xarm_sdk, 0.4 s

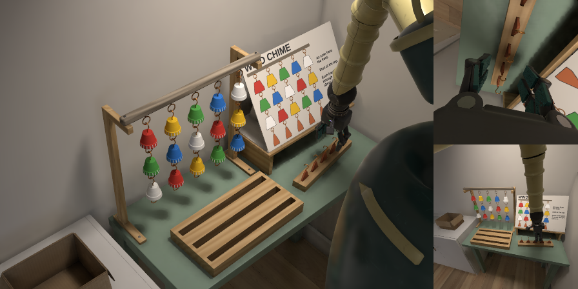R 729 -471 125, 17 -15 -97, 95 28 13, 66. Camera -308 685 1403, 63 -42 -66, -56 -83 1
arm.set_servo_cartesian([728.9, -470.6, 124.6, 172.5, 10.8, 105.0])
arm.set_gripper_position(500)

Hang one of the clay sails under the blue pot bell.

arm.set_servo_cartesian([726.9, -483.9, 132.6, 158.9, 20.7, 98.3])
arm.set_gripper_position(197)
